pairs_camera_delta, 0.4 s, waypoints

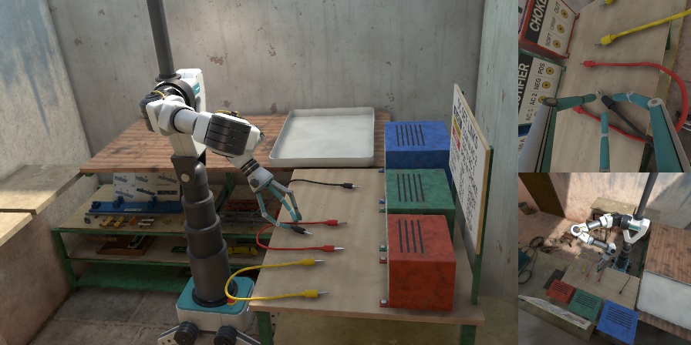R 111 154 1550, 63 77 -4, -54 48 69, 37, tips 0 -25 200, 22 12 200, -21 13 200. Base. Camera 867, -11 -89 -43

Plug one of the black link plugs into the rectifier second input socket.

position x=+9 y=+11 z=+8 rotation rx=+0.3 ry=+1.5 rz=+0.8 grip=+1 thumb thumb_x=+0 thumb_y=+0 thumb_z=-1 index index_x=+0 index_y=+0 index_z=+0 middle middle_x=+0 middle_y=+0 middle_z=+0
